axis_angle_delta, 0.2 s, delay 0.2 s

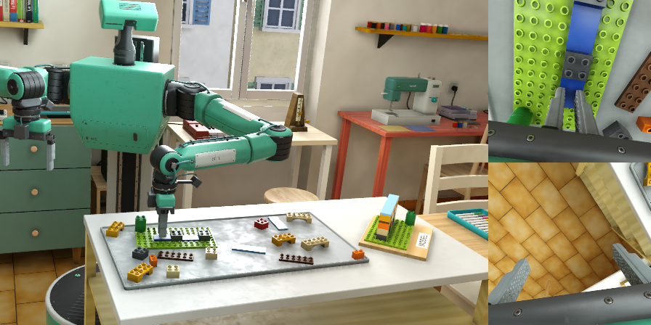R 633 -87 1000, 0 1 -100, 0 100 1, 110. L 567 270 821, 0 0 -100, 95 32 0, 14. Base. Camera 2073 570 1514, -95 -6 -29, -9 99 9

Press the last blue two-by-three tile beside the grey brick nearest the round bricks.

right position: 0.0 0.0 0.0
left position: 0.0 0.0 -0.4; rotation: -0.03 0.16 -0.99 0.2; gripper: 1.0
base: 0.0 0.0 0.0
